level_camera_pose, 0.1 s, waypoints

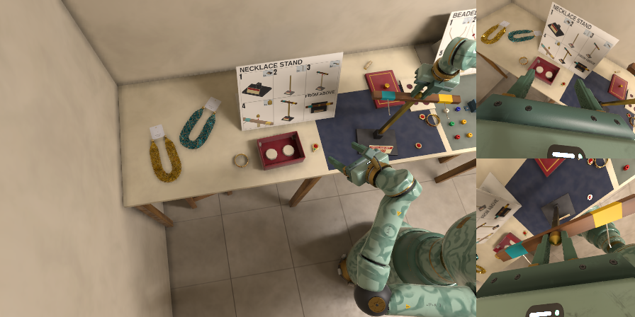R 602 928 555, -2 100 -1, 96 1 -27, 22. L 319 902 336, -41 62 66, 85 0 53, 79. Base. Camera 2109, 0 94 33, 100 0 0
R651732389498600499596501473022 L580726334459562566585500553079 B500500500

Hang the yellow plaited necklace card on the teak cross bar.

R650732389499600499554500416000 L580726334460563567586500552079
